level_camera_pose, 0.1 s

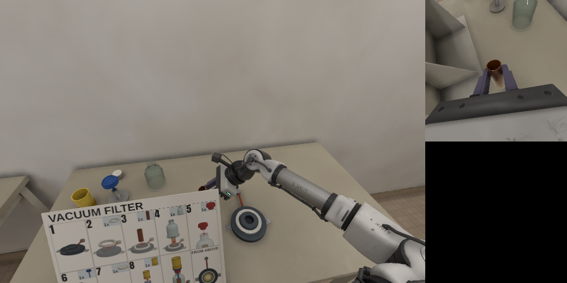R -25 543 395, -71 71 2, 3 0 100, 27. Base. Camera 666, 0 62 78, 100 0 0
R494636349429571502503500600027 B500500500

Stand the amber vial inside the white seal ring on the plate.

R505635346419558507508500600025
